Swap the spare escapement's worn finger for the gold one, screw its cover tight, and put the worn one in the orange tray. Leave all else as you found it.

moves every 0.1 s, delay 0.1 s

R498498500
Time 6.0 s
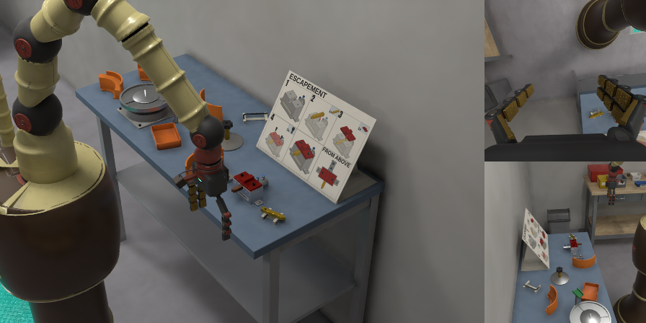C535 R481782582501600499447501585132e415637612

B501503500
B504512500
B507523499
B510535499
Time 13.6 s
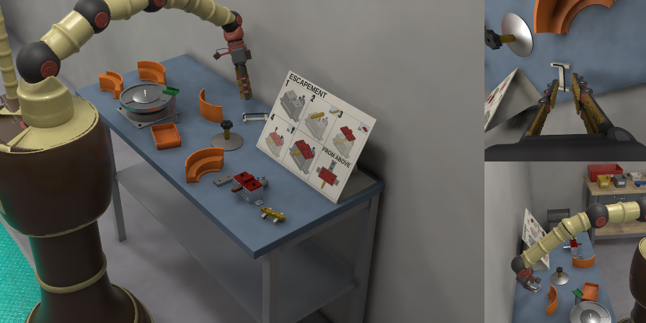C535 R503823819521591465493537592030e423708778

R509522487500501498500
R507519489
R504515492
R502511494
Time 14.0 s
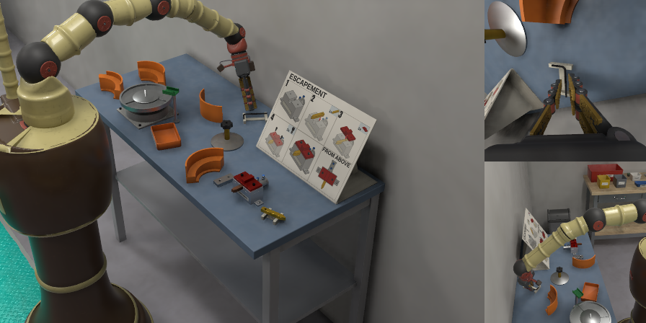C535 R507832815523591464494538592013e425714777

R501508494
R501503496
hold
hold
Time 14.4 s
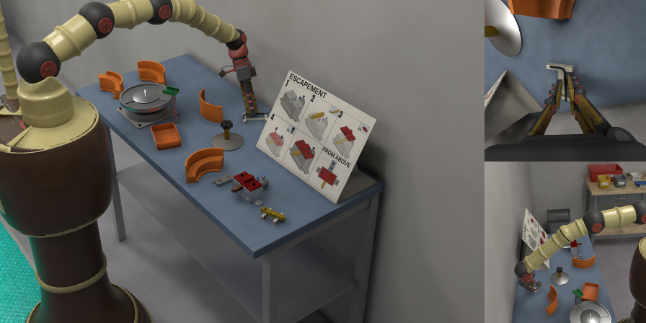C535 R508836813523591465494538592013e426716777

R499498498501500500487
hold
hold
hold
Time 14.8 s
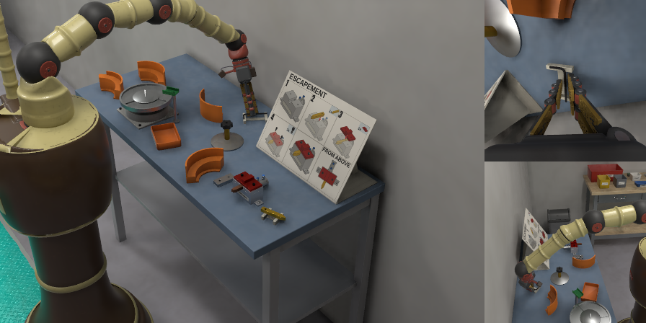C535 R508836813523591465494537593012e426716777

hold
hold
hold
hold
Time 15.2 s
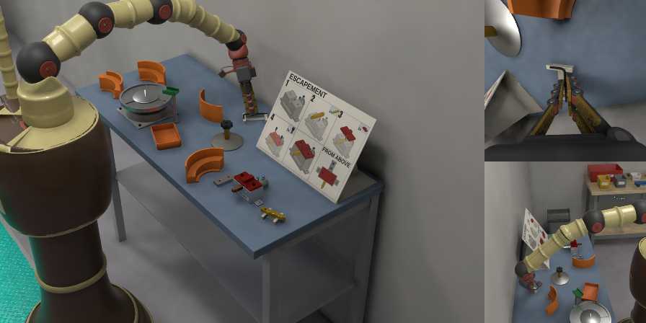C535 R508836813523591465494537593005e426716777

hold
hold
R499487498
R499475498
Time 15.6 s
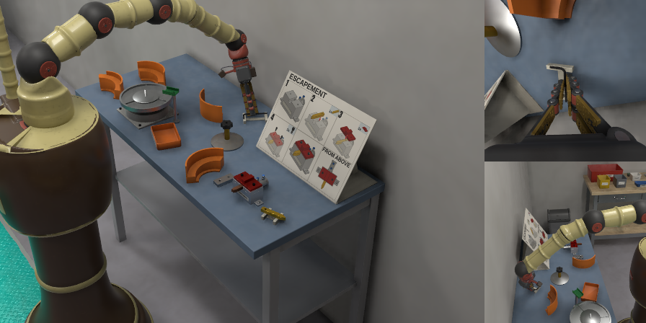C535 R508835813523591465494537593004e426714777

R500462499
R499455497
R499446493
R497443484499500503500
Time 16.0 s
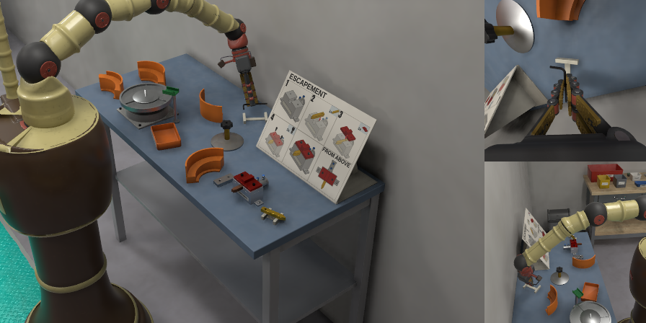C535 R507817812523591466494537593004e424699774

R493456463500502515500
R489474444501504528500
R488491434505504533500
R488497433510504532500
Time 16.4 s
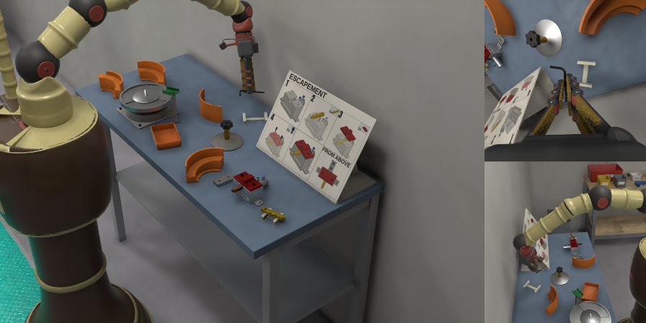C535 R504804792493594468486531594004e431690761

R487499433515503529500
R488497433519502527500
R491497432523502524500
R495498432527502521500
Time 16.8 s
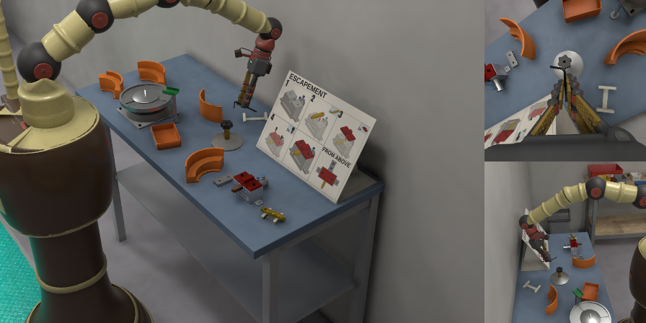C535 R500804767459591489482504598004e443690737

R499499433531502517500
R503499434535502512500
R506499434538503506500
R507499435539504501500
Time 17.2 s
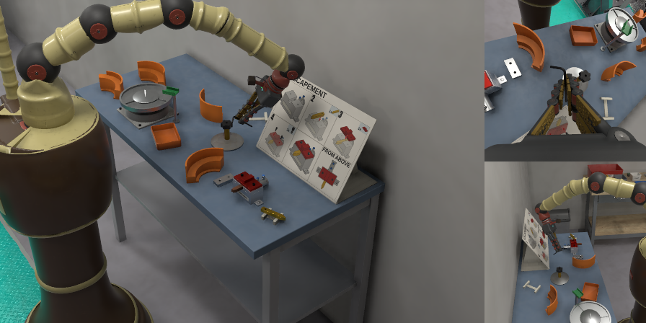C535 R501804735441573535489450586004e452698707

R509499436539505495500
R509499438539506491500
R509498445534507488500
R507499455528507487500
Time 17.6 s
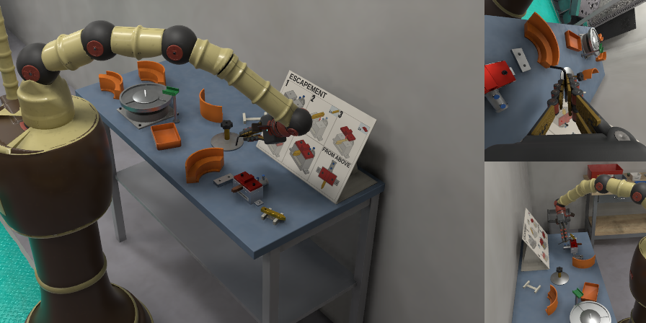C535 R505804712450551570488416553004e452712678

R505499468520506489500
R502499480513504492500
R500498491506502495500
R499498498502501498500
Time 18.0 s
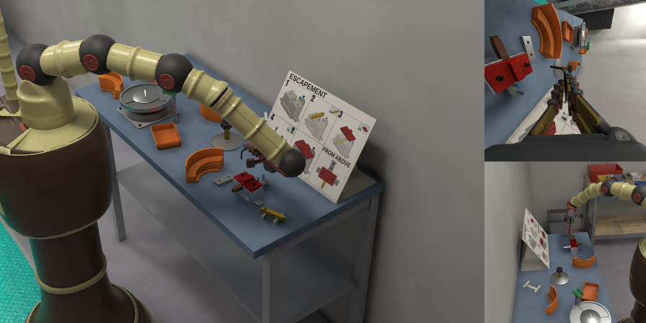C535 R507804699462537585478407530004e451719668

hold
hold
hold
hold
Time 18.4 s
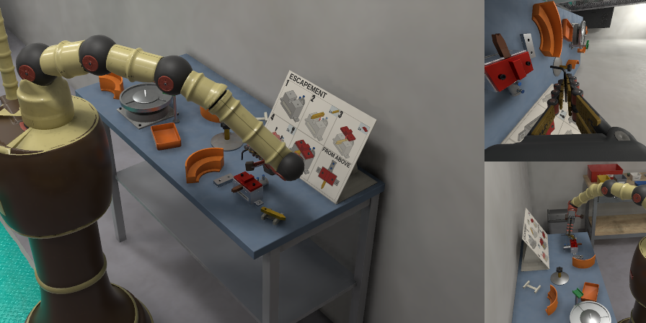C535 R508804699462536585478407530004e450720668

R497498501
R497498502
hold
hold
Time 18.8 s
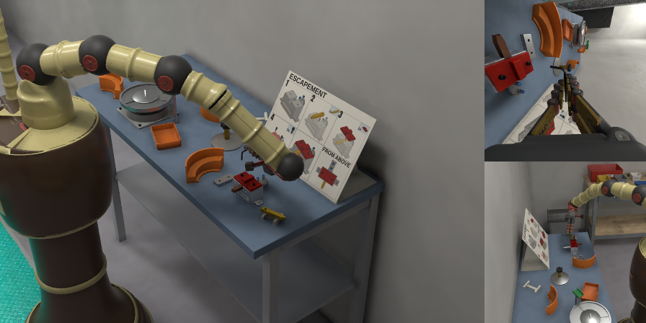C535 R507804699462536585478407530004e450719668

hold
hold
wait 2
R498505500499499499500
R497513500498499498500
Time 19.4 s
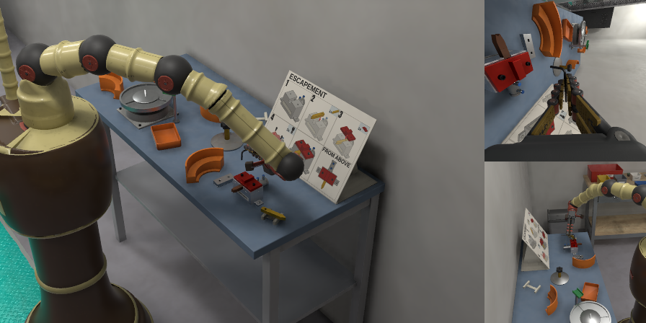C535 R507806699462538584477408531004e451720668

R497518500497499498500
R498519500496499498500
R498516500496499498500
R498510500497499498500
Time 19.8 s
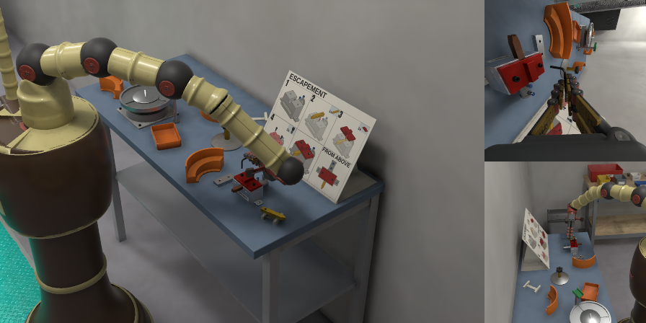C535 R507813699461542582474409534004e451724669

R498504500
hold
hold
hold
hold
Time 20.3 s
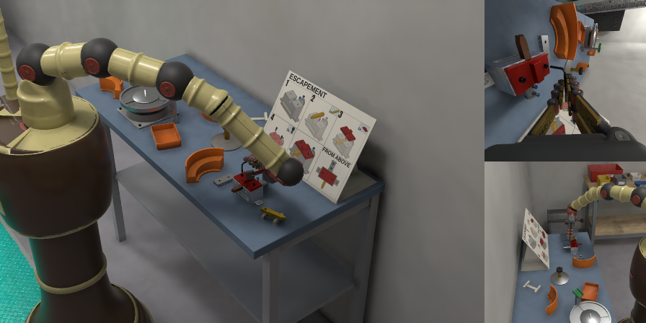C535 R507815699461543581473410535004e451725669

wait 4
R498501501500502500500
R498505502
R498505502500502499500
R499502501
R498501500
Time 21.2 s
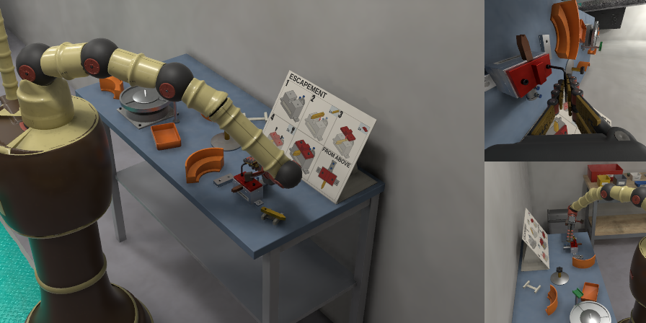C535 R507817699464543582474410536004e451725668

R498501500
hold
hold
hold
